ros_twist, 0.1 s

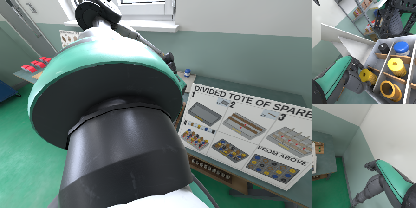R 418 -310 527, 0 0 -100, 100 0 0, 96, tips 15 -12 123, 21 106 124, 4 106 125, -13 107 122, -28 104 102. L 275 435 78, 3 -14 -99, -12 98 -15, 21, tips 16 -22 124, 15 -71 125, 7 -45 63, -10 -42 56, -22 -42 51. Base. Head 71 48. Camera 62 75 532, 15 63 -76, 94 -33 -8

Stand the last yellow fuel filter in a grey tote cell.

right_twist: {linear: {x: 0.000, y: 0.000, z: 0.000}, angular: {x: 0.00, y: 0.00, z: 0.00}}
right_gripper: {position: 0.096}
right_thumb: {thumb_x: 0.000, thumb_y: 0.000, thumb_z: 0.000}
right_index: {index_x: 0.000, index_y: 0.000, index_z: 0.000}
right_middle: {middle_x: 0.000, middle_y: 0.000, middle_z: 0.000}
right_ring: {ring_x: 0.000, ring_y: 0.000, ring_z: 0.000}
right_little: {little_x: 0.000, little_y: 0.000, little_z: 0.000}
left_twist: {linear: {x: 0.003, y: -0.001, z: -0.052}, angular: {x: 0.00, y: 0.00, z: 0.00}}
left_gripper: {position: 0.006}
left_thumb: {thumb_x: 0.000, thumb_y: 0.000, thumb_z: 0.000}
left_index: {index_x: 0.000, index_y: 0.000, index_z: 0.000}
left_middle: {middle_x: 0.000, middle_y: 0.000, middle_z: 0.000}
left_ring: {ring_x: 0.000, ring_y: 0.000, ring_z: 0.000}
left_little: {little_x: 0.000, little_y: 0.000, little_z: 0.000}
cmd_vel: {linear: {x: 0.000, y: 0.000}, angular: {z: 0.00}}
head: {pan: 0.00, tilt: 0.00}
